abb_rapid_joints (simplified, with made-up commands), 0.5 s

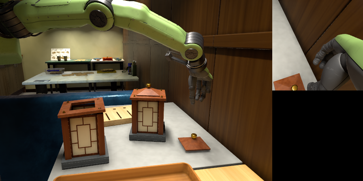R joints -55 101 39 45 111, 368 -741 194, 0 2 -100, 98 -20 -1, 39, tips 15 20 124, 24 73 125, 6 73 125, -10 40 66. Torso joints 718. Base. Camera -339 -892 402, 84 49 -25, 50 -86 0
MoveAbsJ [-55.0,100.5,39.1,44.9,110.5], v10, fine, tool0;
g_MoveTo 38.9;
Set_thumb [15.0,19.5,124.3];
Set_index [23.8,73.4,125.5];
Set_middle [5.9,73.3,124.9];
Set_ring [-9.9,40.4,66.4];
Set_torso [717.8];
Set_base [0.0,0.0,0.0];

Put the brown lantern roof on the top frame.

MoveAbsJ [-55.0,100.7,38.3,45.9,110.7], v150, fine, tool0;
g_MoveTo 39.3;
Set_thumb [15.1,19.4,124.3];
Set_index [23.6,74.1,126.1];
Set_middle [5.9,72.9,125.1];
Set_ring [-9.9,40.4,66.7];
Set_torso [660.2];
